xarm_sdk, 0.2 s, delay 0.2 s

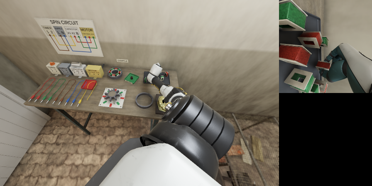R 387 -744 36, -27 -63 -73, 92 -38 0, 4, tips 16 34 124, 16 60 125, 6 44 66, -10 42 58, -22 41 53. Base. Head -49 52. Camera 40 -64 685, 40 -46 -79, -76 -65 0
arm.set_servo_cartesian([387.3, -743.8, 35.8, -179.6, 43.1, 67.7])
arm.set_gripper_position(32)
arm.move_thumb(15.6, 33.6, 124.1)
arm.move_index(15.6, 60.0, 124.9)
arm.move_middle(6.4, 44.3, 65.6)
arm.move_ring(-10.1, 41.9, 58.5)
arm.move_little(-21.7, 41.0, 52.9)
base.move(0.0, 0.0, 0.0)
head.move(-49.2, 52.0)

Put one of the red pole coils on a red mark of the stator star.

arm.set_servo_cartesian([387.2, -742.9, 29.6, -179.6, 43.1, 67.7])
arm.set_gripper_position(0)
arm.move_thumb(15.5, 36.6, 123.1)
arm.move_index(15.6, 56.4, 123.8)
arm.move_middle(6.4, 44.3, 66.7)
arm.move_ring(-9.9, 41.9, 59.6)
arm.move_little(-21.6, 41.0, 53.9)
base.move(0.0, -0.1, 0.0)
